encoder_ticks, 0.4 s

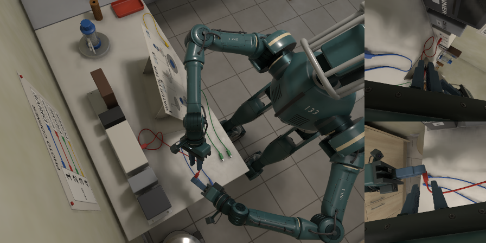R joints 109 28 -109 90 -64 48 -139, 533 -14 168, 19 51 -84, 26 -85 -46, 25. L joints 72 40 -82 86 124 -37 -133, 561 34 112, 23 -86 -46, 32 -38 87, 7. Torso joints 301. Base. Camera 731 68 1134, -24 -25 -94, -84 54 7
3284,2371,803,3075,1314,2596,468,25,2872,2501,1121,3027,3453,1631,535,7,301,0,0,2048

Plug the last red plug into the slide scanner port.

3279,2369,803,3075,1309,2587,469,25,2867,2499,1128,3024,3457,1628,523,0,301,0,0,2048
